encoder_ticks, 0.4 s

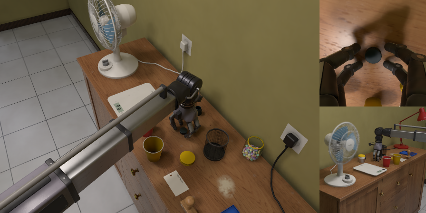R joints 73 172 175 0 -90 90, 289 -791 17, 0 0 -100, -96 -28 0, 40, tips 19 -28 147, 18 28 147, -18 28 146, -18 -28 146. Torso joints 732. Camera -251 -362 868, 59 -35 -73, -50 -87 0
2881,172,175,2049,1023,3076,40,19,-28,147,18,28,147,-18,28,146,-18,-28,146,732

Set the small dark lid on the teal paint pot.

2882,172,175,2050,1023,3076,40,19,-28,147,18,28,147,-18,28,146,-18,-27,146,730
